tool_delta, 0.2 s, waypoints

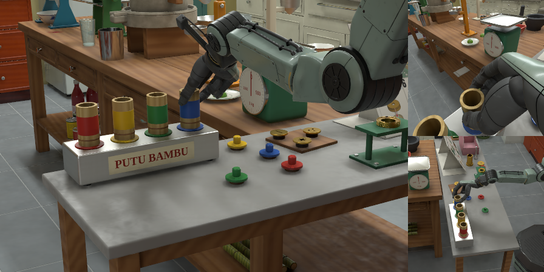R -36 374 1479, -55 78 30, 48 0 88, 36, tips 20 27 149, 31 82 150, 8 82 149, -13 51 68. Camera 520, -1 30 95, 100 2 0

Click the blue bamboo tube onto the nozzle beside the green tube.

R502500497500499500485t504543484i497477492m499480492r500500500
